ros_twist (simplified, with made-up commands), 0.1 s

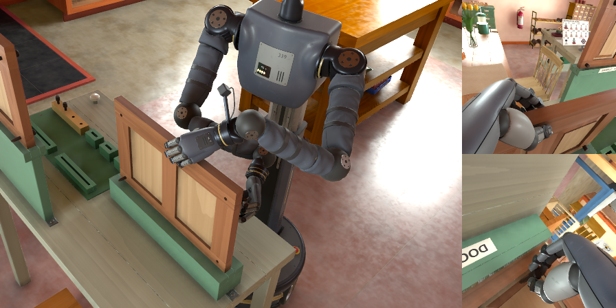R 520 99 136, 90 -42 -10, 32 81 -49, 8, tips 16 33 124, 24 56 125, 6 57 125, -10 43 56, -22 42 51. L 599 -40 380, -20 -68 -70, -94 33 -6, 18, tips 17 -31 124, 22 -65 126, 4 -64 124, -13 -62 121, -26 -60 108. Base. Camera 1399 510 1194, -69 -33 -65, -51 86 10

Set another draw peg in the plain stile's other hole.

right_twist: {linear: {x: 0.068, y: 0.180, z: -0.066}, angular: {x: -0.25, y: -0.14, z: 0.37}}
right_gripper: {position: 0.000}
right_thumb: {thumb_x: 0.000, thumb_y: 0.000, thumb_z: 0.000}
right_index: {index_x: 0.000, index_y: 0.000, index_z: 0.000}
right_middle: {middle_x: 0.000, middle_y: 0.000, middle_z: 0.000}
right_ring: {ring_x: 0.000, ring_y: 0.000, ring_z: 0.000}
right_little: {little_x: 0.000, little_y: 0.000, little_z: 0.000}
left_twist: {linear: {x: 0.000, y: 0.000, z: 0.000}, angular: {x: 0.00, y: 0.00, z: 0.00}}
left_gripper: {position: 0.003}
left_thumb: {thumb_x: 0.000, thumb_y: 0.000, thumb_z: 0.000}
left_index: {index_x: 0.000, index_y: 0.000, index_z: 0.000}
left_middle: {middle_x: 0.000, middle_y: 0.000, middle_z: 0.000}
left_ring: {ring_x: 0.000, ring_y: 0.000, ring_z: 0.000}
left_little: {little_x: 0.000, little_y: 0.000, little_z: 0.000}
cmd_vel: {linear: {x: 0.000, y: 0.000}, angular: {z: 0.00}}
